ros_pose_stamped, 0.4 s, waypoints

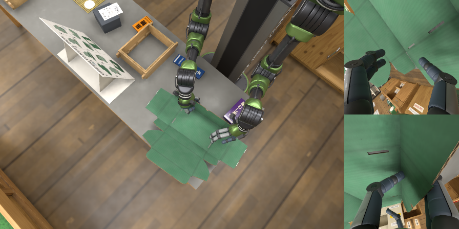R 475 82 22, -25 34 -90, -96 -20 19, 0, tips 0 -1 141, 12 12 144, -12 13 145. L 536 283 81, 62 -27 -73, -50 59 -64, 72, tips 0 47 146, 12 -43 147, -12 -43 147. Base. Camera 865 214 1167, -24 -16 -96, -67 74 5
right_pose: {position: {x: 0.4747, y: 0.0823, z: 0.0222}, orientation: {x: -0.745, y: 0.630, z: 0.214, w: 0.051}}
right_gripper: {position: 0.0000}
right_thumb: {thumb_x: 0.0000, thumb_y: -0.0012, thumb_z: 0.1412}
right_index: {index_x: 0.0115, index_y: 0.0116, index_z: 0.1443}
right_middle: {middle_x: -0.0115, middle_y: 0.0129, middle_z: 0.1449}
left_pose: {position: {x: 0.5361, y: 0.2833, z: 0.0806}, orientation: {x: -0.366, y: 0.856, z: -0.264, w: 0.251}}
left_gripper: {position: 0.0720}
left_thumb: {thumb_x: 0.0000, thumb_y: 0.0465, thumb_z: 0.1457}
left_index: {index_x: 0.0115, index_y: -0.0425, index_z: 0.1467}
left_middle: {middle_x: -0.0115, middle_y: -0.0426, middle_z: 0.1467}
base: {forward: 0.0000, left: 0.0000, turn_left: 0.000}

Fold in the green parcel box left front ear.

right_pose: {position: {x: 0.4743, y: 0.0827, z: 0.0170}, orientation: {x: -0.745, y: 0.630, z: 0.214, w: 0.050}}
right_thumb: {thumb_x: 0.0000, thumb_y: 0.0188, thumb_z: 0.1282}
right_index: {index_x: 0.0115, index_y: -0.0076, index_z: 0.1353}
right_middle: {middle_x: -0.0115, middle_y: -0.0092, middle_z: 0.1339}
left_pose: {position: {x: 0.4461, y: 0.3254, z: 0.0672}, orientation: {x: -0.464, y: 0.797, z: -0.205, w: 0.328}}
left_gripper: {position: 0.0702}
left_thumb: {thumb_x: 0.0000, thumb_y: 0.0449, thumb_z: 0.1457}
left_index: {index_x: 0.0115, index_y: -0.0431, index_z: 0.1467}
left_middle: {middle_x: -0.0115, middle_y: -0.0431, middle_z: 0.1467}
